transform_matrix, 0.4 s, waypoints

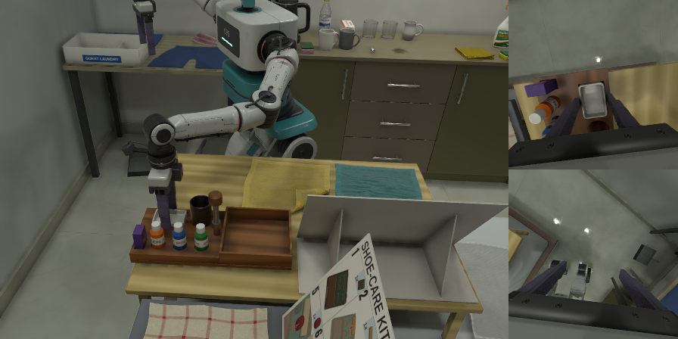R 390 -204 257, 0 0 -100, 0 -100 0, 128. L 534 533 48, 0 0 -100, -46 -89 0, 68. Base. Camera 718 1435 809, -36 -75 -56, -91 42 2
right matrix: 1.000 -0.001 -0.001 0.390 -0.001 -1.000 0.002 -0.204 -0.001 -0.002 -1.000 0.257; gripper: 0.128
left matrix: 0.889 -0.458 -0.002 0.534 -0.458 -0.889 0.002 0.533 -0.003 -0.001 -1.000 0.048; gripper: 0.068
base: 0.000 0.000 0.000

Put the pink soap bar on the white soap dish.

left matrix: 0.878 -0.479 -0.001 0.528 -0.479 -0.878 0.001 0.535 -0.002 -0.001 -1.000 0.109; gripper: 0.056
